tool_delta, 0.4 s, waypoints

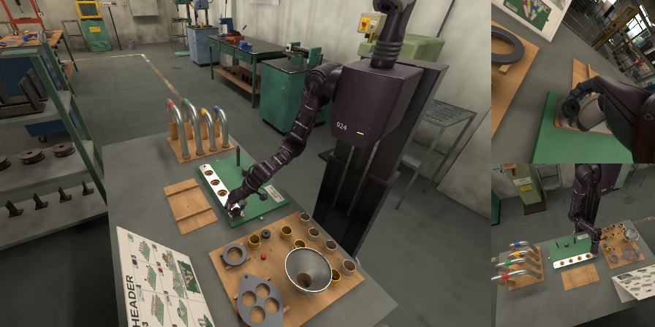R -28 700 617, 1 100 -1, -99 1 -13, 23, tips 2 24 103, 22 57 105, 6 61 104, -8 34 48, -18 33 44. Base. Camera 741, 0 60 80, 100 -1 0

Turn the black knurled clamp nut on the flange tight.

R499501499500499517485t521528488i497491497m498487496r499501499l500502499 B500500500
